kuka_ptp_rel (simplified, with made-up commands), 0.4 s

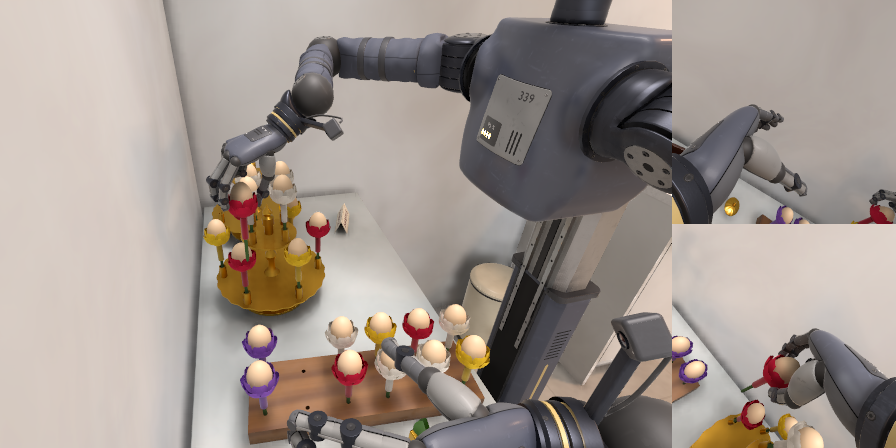R joints 85 46 -91 121 36 -64 66, 551 -97 368, 27 2 -96, 90 36 26, 48, tips 15 14 124, 23 78 126, 6 77 126, -10 41 59, -22 40 54. L joints -40 62 24 124 52 0 90, 479 322 407, 54 -83 -16, -84 -53 -10, 96, tips 15 12 123, 21 -106 124, 4 -106 125, -13 -107 122, -28 -104 102. Torso joints 824. Base. Camera 554 507 691, -24 -81 -53, -96 26 3

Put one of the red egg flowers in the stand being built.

R: PTP_REL {A1 3.34, A2 8.92, A3 0.31, A4 -3.58, A5 4.69, A6 2.04, A7 -3.42}
R: GRIP(32.9)
L: PTP_REL {A1 -0.08, A2 -0.02, A3 0.36, A4 0.24, A5 0.07, A6 -0.31, A7 0.07}
SET_torso({t1 -1.7})
